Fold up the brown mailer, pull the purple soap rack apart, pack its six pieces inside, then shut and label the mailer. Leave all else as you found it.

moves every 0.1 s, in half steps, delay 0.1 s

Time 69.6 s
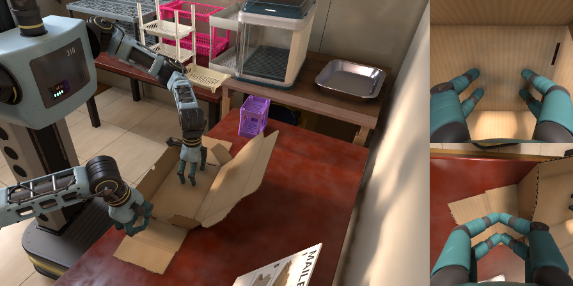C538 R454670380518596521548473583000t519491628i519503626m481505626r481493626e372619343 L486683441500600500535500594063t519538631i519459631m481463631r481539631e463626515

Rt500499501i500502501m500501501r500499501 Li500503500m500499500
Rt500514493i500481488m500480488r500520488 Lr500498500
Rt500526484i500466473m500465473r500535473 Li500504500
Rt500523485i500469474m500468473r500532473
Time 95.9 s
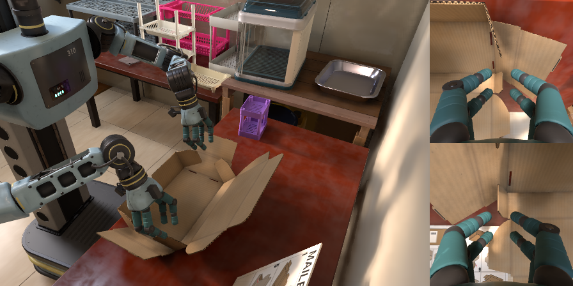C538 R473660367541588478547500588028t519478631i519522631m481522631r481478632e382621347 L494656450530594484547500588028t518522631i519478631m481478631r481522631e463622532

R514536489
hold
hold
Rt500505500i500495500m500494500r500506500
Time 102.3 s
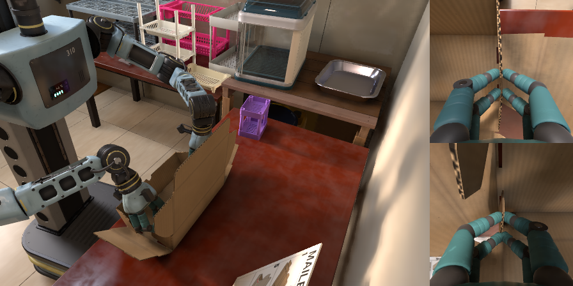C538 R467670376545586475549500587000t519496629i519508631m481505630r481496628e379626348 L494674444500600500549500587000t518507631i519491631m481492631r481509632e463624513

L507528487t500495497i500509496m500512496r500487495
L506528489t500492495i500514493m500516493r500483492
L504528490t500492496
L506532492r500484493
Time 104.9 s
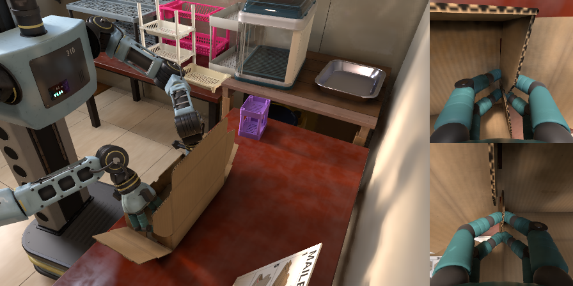C538 R467671376546585475549500587000t519496629i519508631m481505631r481496628e378626348 L495681440520597511548480585000t518506630i519494629m481495630r481507631e462626507

hold
R500500500500500500500
Rm500460464r500538467
Rm500461464r500537467
Rt499525482 Li500538466m500538466r500458463
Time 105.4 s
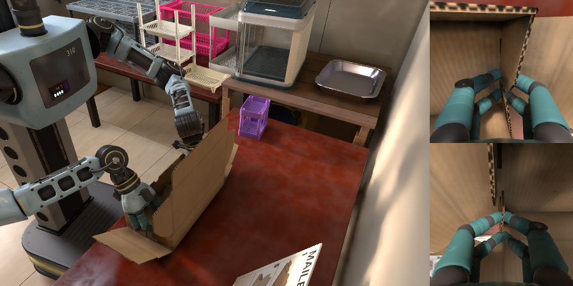C538 R467671376547585474549500587000t519496629i519508631m481505631r481496628e378626348 L495681440520597511548480585000t519506630i519494629m481495630r481507631e462625507

Rt499520486i500465473m500468473r500530475 Lt500473480i500537467m500539466r500458462
Rt500508495i500485492m500488492r500511492
Rt500498500i500502500m500505500r500495500
Rt500496500i500504500m500507501r500492500
Rt500495500i500505500m500508501r500491501 Lt501472481i500537469r500457462
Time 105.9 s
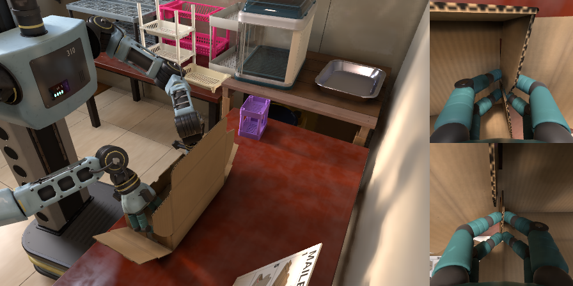C538 R467671376546585474549500587000t519494629i519510631m481508630r481494628e378626348 L495681440520597512548480585000t518507629i519495629m481495630r481507631e462626507

Rt500493501i500506500m500509501r500492502
R500500503t500493502i500504500r500494502
Rm500503500r500496502
hold
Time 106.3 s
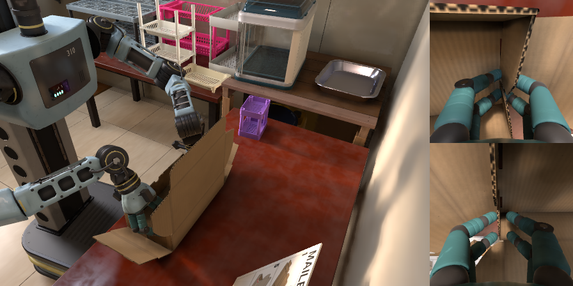C538 R467671376546585475549500587014t519485630i519515631m481517631r481485630e378626348 L495681440520597512548480585000t518507629i519495629m481495630r481507631e462626507

Rm500499500
hold
hold
Rm500499500
Rr500500501
R501500501
Ri500499500m500499500r500501501
Rr500501500
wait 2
R486482511t499494501i500506500m500506500r500495500 L500508503493500484500
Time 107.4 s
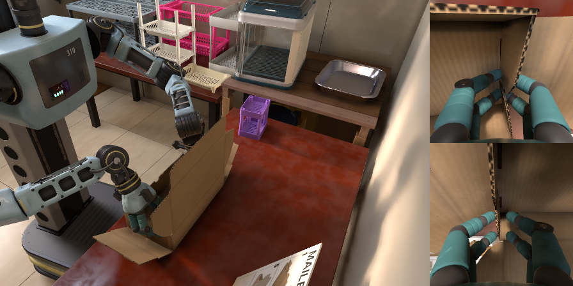C538 R467671376546585475549500587015t519484631i519515631m481515631r481485631e378626348 L495681440520597512548480585000t518507629i519495629m481495630r481507631e462626507

R470464521 L499510504487500473500
R456442527t500495500r500495500 L497510506486500474500t500472481i500537470m500539467r500457461
R449428522t500499500
R432420503
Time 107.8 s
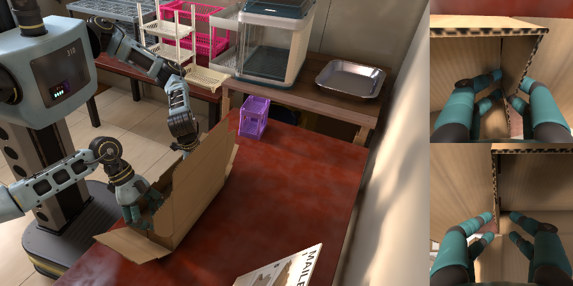C538 R462664379546585475549499587026t519479631i519520631m481521631r481480631e377625347 L495682440531595506546480586000t518507629i519495629m481495630r481507631e462627511

R419420481500500503500 Li500536470r500456460
R425438459507500513500
R444458443514500526500
R461474435521500535500
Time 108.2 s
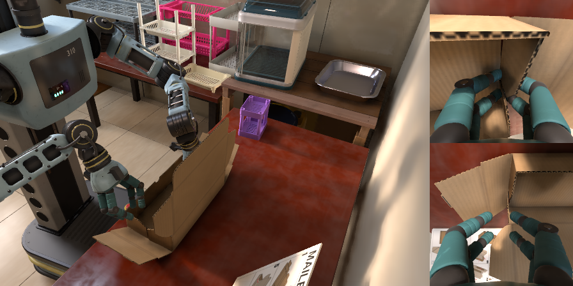C538 R450652376544587476549499587026t519479631i519521631m481521631r481479631e369617342 L495682440531595505546480587000t518507629i519495629m481495630r481507631e462627512

R469482429524500541500
R472484429527500541500
R473484428527500541500
R472484429527500541500
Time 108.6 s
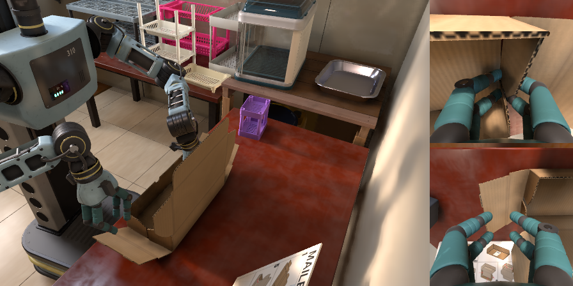C538 R444650364523597490549498587026t519479631i519521631m481521631r481479631e363609339 L495682440531595505546480587000t518507629i519495629m481495630r481507631e462627512

R473486433524498538500
R482490453517498528500
hold
Li500536472r500456459
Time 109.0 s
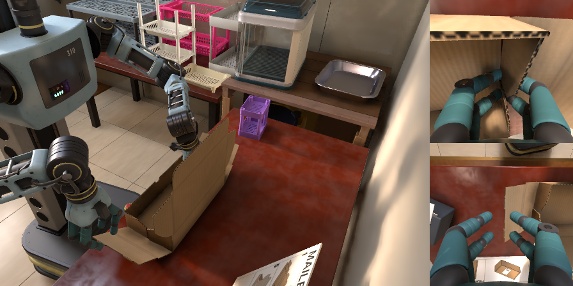C538 R439648354502600504548496587026t519479631i519521631m481521631r481479631e364607339 L495682440531595506546480586000t518507629i519495629m481495630r481507631e462627512

hold
hold
Rt500498500i500503500m500502500r500498500
Rt500487503i500513503m500513503r500487503
Rt500471503i500529503m500529503r500471503
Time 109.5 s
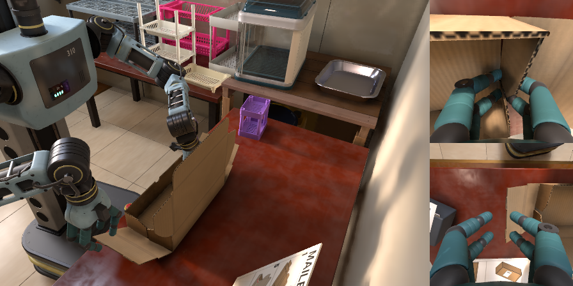C538 R439648354502600503549496587027t519479631i519521631m481522631r481478631e365608339 L495682440531595506546480587000t518507629i519495629m481495630r481507631e462627512

Rt500464500i500538500m500538500r500462500
Rt500469497i500533497m500533497r500467497
hold
hold
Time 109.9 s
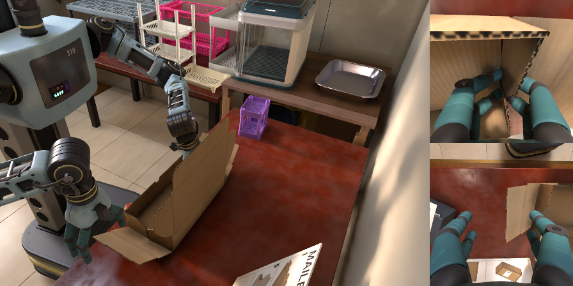C538 R439648354502600503549497587099t519441633i519557634m481557634r481443634e365608339 L495682440531595506546480587000t518507629i519495629m481495630r481507631e462627512

Rt500498499
Lt500473481i500535472r500457459
R499500501t500512500i500489500m500489500r500511500 L497508503r500456458
R497504497501502499500m500488500r500512500 L497504503t501472481
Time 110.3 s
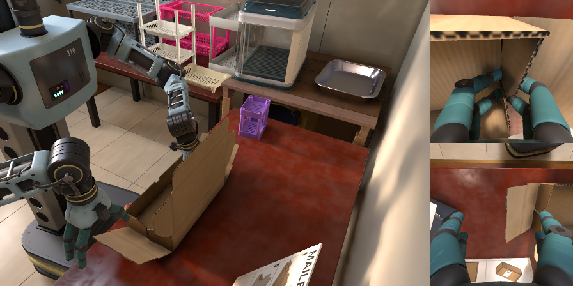C538 R439648354502600503549497587112t519435631i519565631m481565631r481435631e365608339 L495682440531595506546480587000t518507629i519495629m481495630r481507631e462627512

R494506494t500510499i500490499m500489499r500511499
R494508491t500510499i500490499m500490499r500510499
R494508491501500499500t500511498i500490499m500489499r500511499
R494510491t500512491i500488494m500488493r500512493
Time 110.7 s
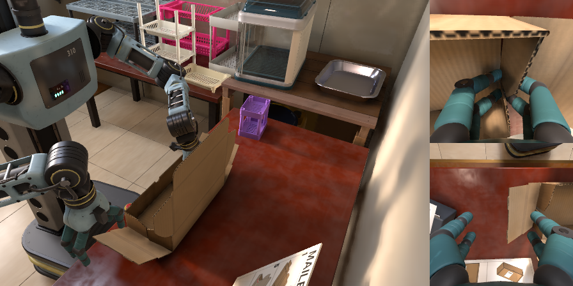C538 R439649352502600504549495587080t519453631i519549631m481549631r481451631e363607339 L495681440531595506546480586000t519507629i519495629m481495630r481507631e462627512

R494510491503500497500t500515485i500487488m500487487r500513487
R494510494t500515484i500483483m500484483r500516483
R496508493503500497500t500508494i500489493m500490494r500510494
R494508494t500507498i500485495m500485495r500515495
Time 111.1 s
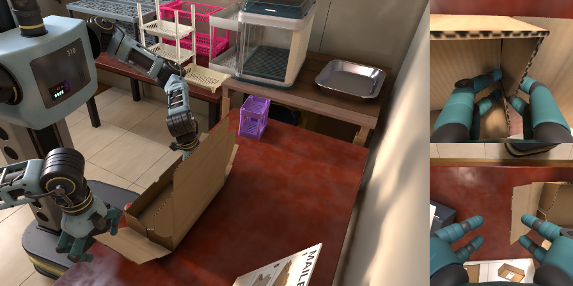C538 R438651351504600505549493587045t519471615i519532618m481532617r481468617e361606339 L495681440531595506546480586000t519507629i519495629m481495630r481507631e462627512

R494508491503500500500t500502497i500496494m500496495r500504495
R494510491503500500500t500506496i500491495m500491495r500509495
R494510491t500499497i500502496m500502496r500498496
R494510491501502499500t500504497i500494496m500494496r500506496 Lt500472481i500535473
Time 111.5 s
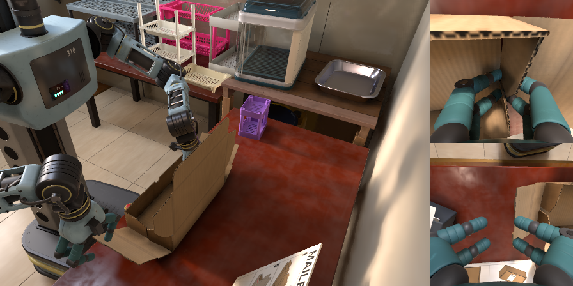C538 R437653349504600507549492587033t519475612i519524613m481524613r481476613e360606339 L495681440531595506546480586000t519507629i519495629m481495630r481507631e462627512

R494508491503502497500t500497500i500504499m500504499r500496499
R494508491
R496508493
R496510493501500499500
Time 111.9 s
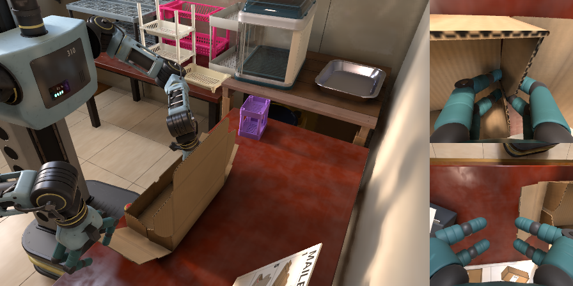C538 R437654348505600509550490586037t519473612i519526612m481526612r481474612e358605338 L495681440531595506546480586000t519507629i519495629m481495630r481507631e462627512

R496510493501500499500
R494510491503500497500
R494508491
R494508491
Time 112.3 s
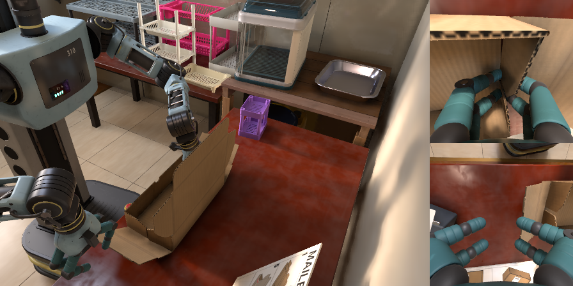C538 R436656346506599510549489586039t519472612i519527612m481527612r481473612e356604338 L495681440531595506546480586000t519507629i519495629m481495630r481507631e462627512

R496508493501500499500 Li500534474r500456457
R494508491
R494508494501500499500
hold
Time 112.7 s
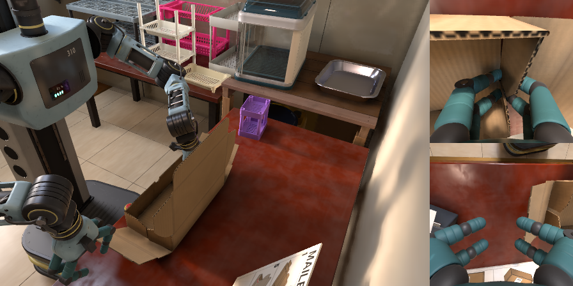C538 R435658344507599511549487586039t519472612i519527612m481527612r481473612e355603338 L495681440531595506546480586000t519507629i519495629m481495630r481507631e462627512

hold
hold
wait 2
R501520504 L500502503
R503544506
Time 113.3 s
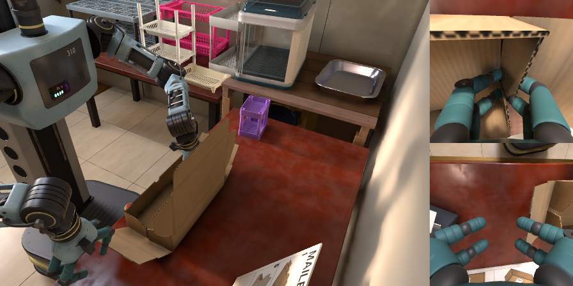C538 R435659344507599511549487586039t519472612i519527612m481527612r481473612e355603338 L495681440531595506546480586000t519507629i519495629m481495630r481507631e462627512

R506564509 L500500503
R504564507
R503544506
R500524506500498500500 Lr500456456
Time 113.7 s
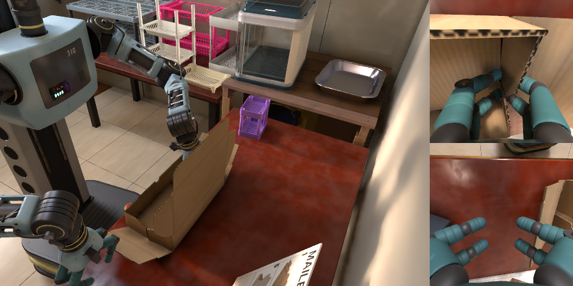C538 R436668345507599511549487586039t519472612i519527612m481527612r481473612e356606339 L495681440531595506546480586000t519507629i519495629m481495630r481507631e462627512

hold
hold
R499498501
hold
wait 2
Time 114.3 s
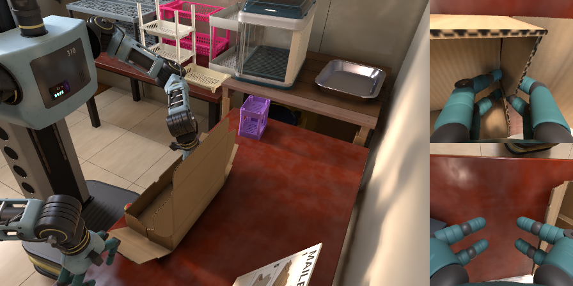C538 R436670345507599512549487586039t519472612i519527612m481527612r481473612e356607339 L495681440531595506546480586000t519507629i519495629m481495630r481507631e462627512

R499496501
hold
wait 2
R513498524510500493500t500497503i500504503m500504503r500496503 L500500503497500494500
R524498547521500487500t500493505i500508506m500508506r500492506 L499500501497500492500i500534475r500455455
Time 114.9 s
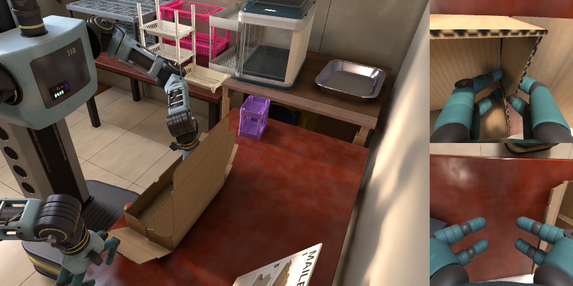C538 R436670345507599512549487586039t519472612i519527612m481527612r481473612e356607339 L495681440531595506546480586000t519507629i519495629m481495630r481507631e462627512

R535498564530500482500t500491507i500510507m500510507r500490507 L497498503496500490500
R537498571533500482500i500511507
R537496568534500480500i500514507m500507504r500496503 L497496497496500493500
R531492562531500483500i500515508m500508504 L497498494
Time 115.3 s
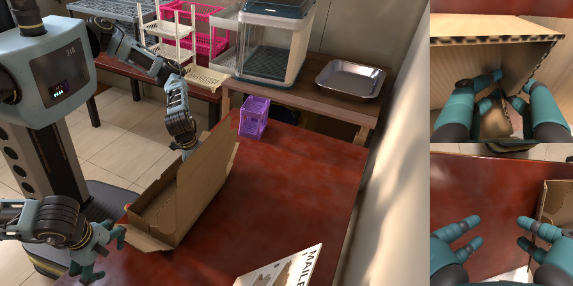C538 R441667354517594529546467582051t519463619i519530615m481533618r481463619e356608339 L495681441534594505545479587000t519507630i519495629m481495630r481507631e462627514

R521490538521502487500i500513506
R508488520i500505502m500501500
Ri500497498
R500496503500500500500i500495497m500499499
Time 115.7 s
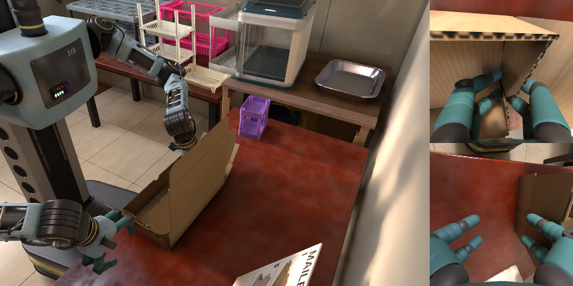C538 R445666361523589540544454577063t519463620i519542622m481539620r481462620e356609340 L495681440535594504545479587000t519507629i519495629m481495630r481507631e462627514

Ri500495498
Ri500498499
R499500501
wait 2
R497500503
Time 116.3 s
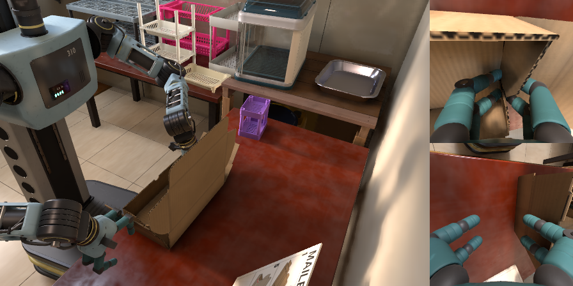C538 R445667361523589540544454577059t519463620i519538620m481538620r481462620e356609340 L495681440535594504545479587000t519507629i519495629m481495630r481507631e462627514

Li500533476r500455454
hold
R499500501
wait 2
R503500517511500492500t500498502i500501502m500501503r500499502
R507500533524502485500
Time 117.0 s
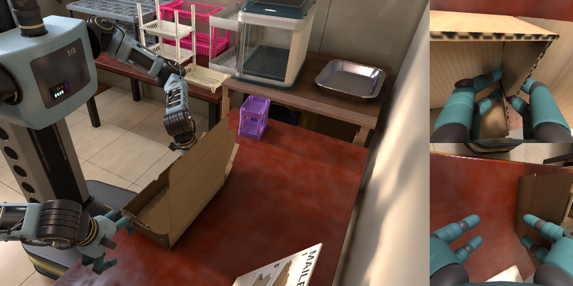C538 R445667361523589540544454577059t519463620i519538620m481538620r481462620e356609340 L495681440535594504545479587000t519507629i519495629m481495630r481507631e462627514

R507502544535504479500m500501503
R508502548540504477500t500501500
R511502548540504477500t500501500
R515502552535504479500e496514504 L499502501
